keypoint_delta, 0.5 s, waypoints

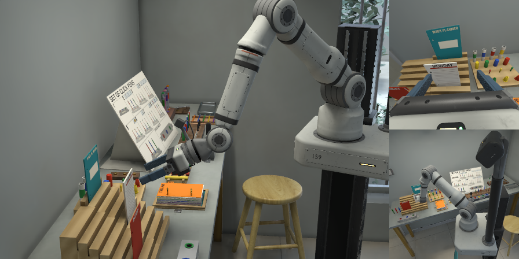R -135 574 1328, -90 43 -3, 1 9 100, 110. Base. Camera 1531, 0 32 95, 100 0 0

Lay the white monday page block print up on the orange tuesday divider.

R507524439468452536495429535 B500500500
